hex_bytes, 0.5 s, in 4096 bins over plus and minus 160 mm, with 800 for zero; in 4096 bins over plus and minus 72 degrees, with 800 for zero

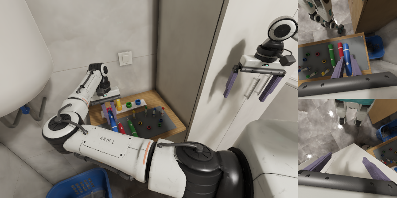R 396 361 452, 0 100 0, -98 0 21, 128. L -187 527 466, 10 98 -20, -93 2 -38, 24. Base. Camera 631, 0 64 77, 100 0 0

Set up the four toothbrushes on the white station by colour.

80080080080080080000064F52454C8075AE83FFE0800800800
